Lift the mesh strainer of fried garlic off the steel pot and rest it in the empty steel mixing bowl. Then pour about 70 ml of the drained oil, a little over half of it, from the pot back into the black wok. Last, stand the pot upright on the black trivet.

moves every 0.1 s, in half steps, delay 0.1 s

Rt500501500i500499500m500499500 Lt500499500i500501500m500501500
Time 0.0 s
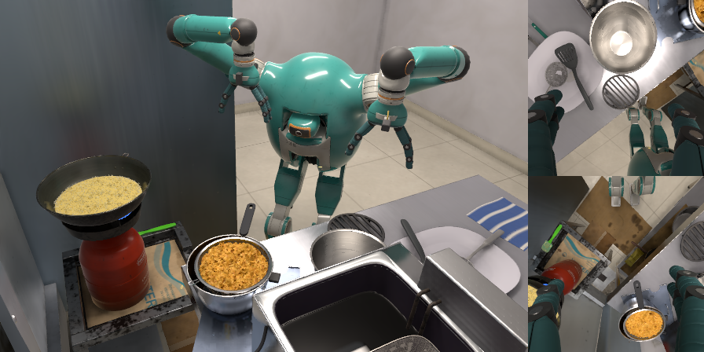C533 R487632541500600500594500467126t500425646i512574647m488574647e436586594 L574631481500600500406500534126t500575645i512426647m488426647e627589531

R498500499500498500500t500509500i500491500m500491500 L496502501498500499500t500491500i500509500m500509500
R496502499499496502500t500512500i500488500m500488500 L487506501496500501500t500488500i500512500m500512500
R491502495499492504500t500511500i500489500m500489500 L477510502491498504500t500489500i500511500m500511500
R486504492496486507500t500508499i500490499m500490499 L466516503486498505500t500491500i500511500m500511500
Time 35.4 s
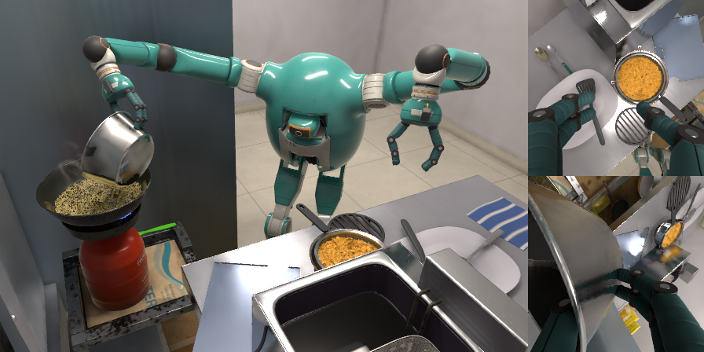C533 R413632517546577456586449502000t500492645i512507647m488505646e416611607 L589628469489594468405500530051t500534646i512466646m488467647e646596538

hold
hold
hold
hold
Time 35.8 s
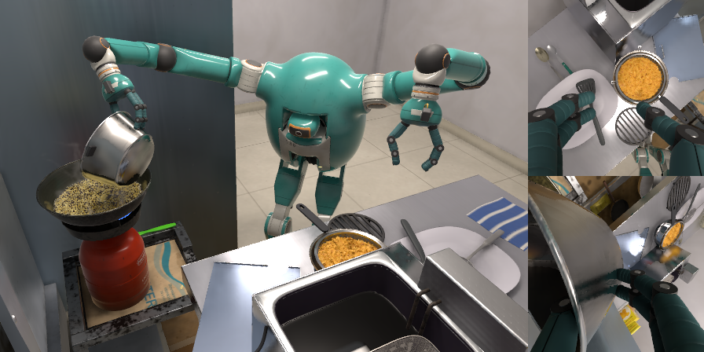C533 R413632517546577456586449502000t500492645i512507647m488505646e416611607 L589628469489594468405500530051t500534646i512466646m488467647e646596538

Rt500524485m500491496
hold
hold
hold
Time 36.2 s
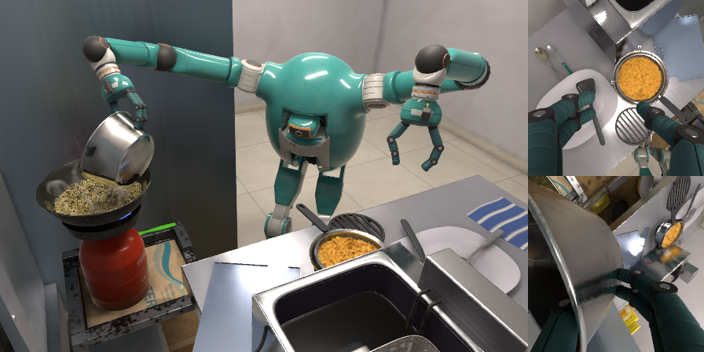C533 R413632517546577456586449502000t500492645i512507647m488505646e416611607 L589628469489594468405500530051t500534646i512466646m488467647e646596538

hold
hold
hold
hold
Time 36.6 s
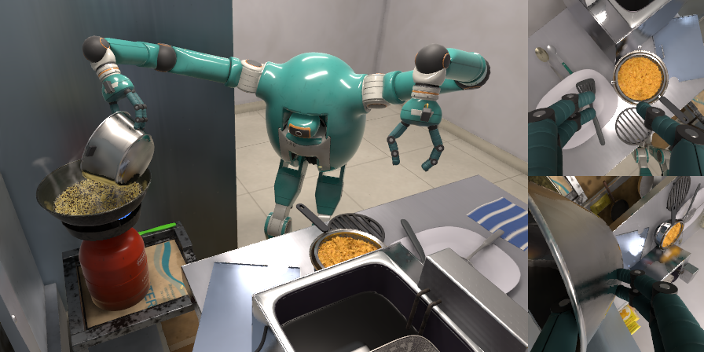C533 R413632517546577456586449502000t500492645i512507647m488505646e416611607 L589628469489594468405500530051t500534646i512466646m488467647e646596538

hold
hold
hold
hold
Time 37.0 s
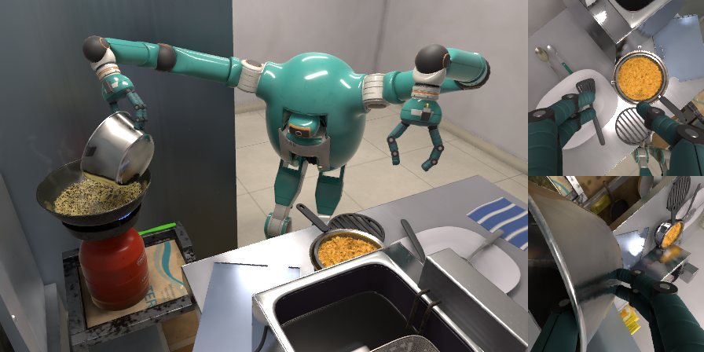C533 R413632517546577456586449502000t500492645i512507647m488505646e416611607 L589628469489594468405500530051t500534646i512466646m488467647e646596538

hold
hold
hold
hold
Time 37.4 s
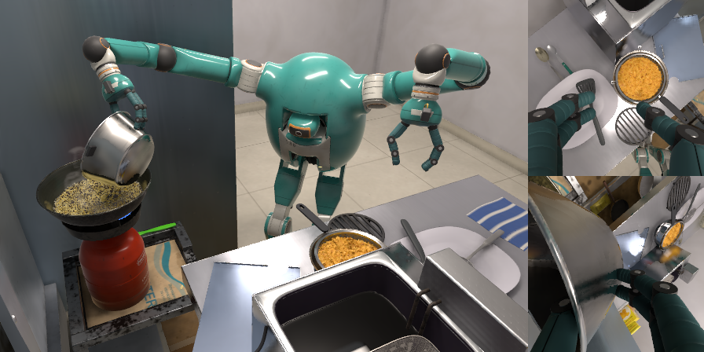C533 R413632517546577456586449502000t500492645i512507647m488505646e416611607 L589628469489594468405500530051t500534646i512466646m488467647e646596538

hold
hold
hold
hold
